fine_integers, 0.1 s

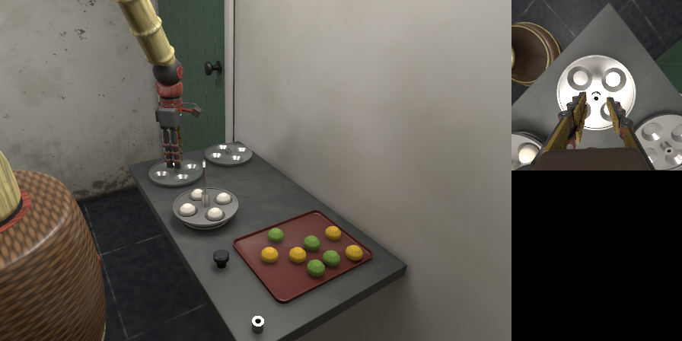R 548 263 820, 0 -1 -100, 76 65 -1, 38. Base. Camera 87 -620 1323, 59 64 -49, 75 -66 4
54834,26318,81982,13166,28460,-200,3846,0,0,0

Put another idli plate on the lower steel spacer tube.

54796,26222,82055,13192,28443,-93,3847,18,19,2
